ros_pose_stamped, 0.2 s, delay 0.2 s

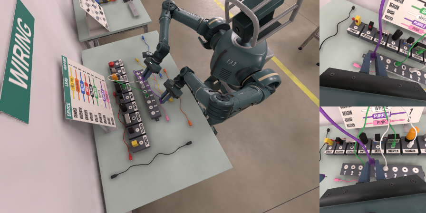R 529 -161 977, 68 17 -71, 23 -97 -1, 15. L 481 27 962, 74 12 -66, 18 -98 1, 15. Base. Camera 619 464 1740, -12 -46 -88, -94 34 -5
right_pose: {position: {x: 0.5289, y: -0.1609, z: 0.9772}, orientation: {x: -0.918, y: -0.107, z: -0.378, w: 0.048}}
right_gripper: {position: 0.0150}
left_pose: {position: {x: 0.4812, y: 0.0269, z: 0.9616}, orientation: {x: -0.908, y: -0.083, z: -0.410, w: 0.031}}
left_gripper: {position: 0.0150}
base: {forward: 0.0000, left: 0.0000, turn_left: 0.000}

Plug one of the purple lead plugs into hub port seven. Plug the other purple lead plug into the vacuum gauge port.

right_pose: {position: {x: 0.5304, y: -0.1598, z: 0.9745}, orientation: {x: -0.914, y: -0.099, z: -0.390, w: 0.047}}
right_gripper: {position: 0.0000}
left_pose: {position: {x: 0.4819, y: 0.0254, z: 0.9620}, orientation: {x: -0.901, y: -0.093, z: -0.422, w: 0.034}}
left_gripper: {position: 0.0000}
